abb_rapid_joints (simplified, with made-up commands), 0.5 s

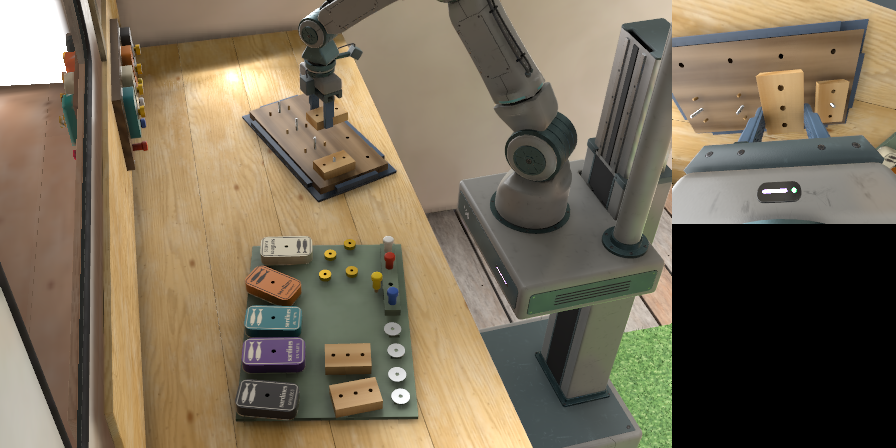R joints 46 29 1 100 0 50 -63, 431 -366 110, 0 0 -100, -30 96 0, 51. Torso joints 488. Base. Camera 767 1180 1174, -17 -73 -66, -97 24 -1
MoveAbsJ [46.3,29.4,1.0,100.4,-0.1,49.9,-62.6], v10, fine, tool0;
g_MoveTo 51.2;
Set_torso [488.4];
Set_base [0.0,0.0,0.0];

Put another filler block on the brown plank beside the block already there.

MoveAbsJ [44.6,31.6,1.4,98.9,-0.5,49.2,-60.0], v20, fine, tool0;
g_MoveTo 48.1;
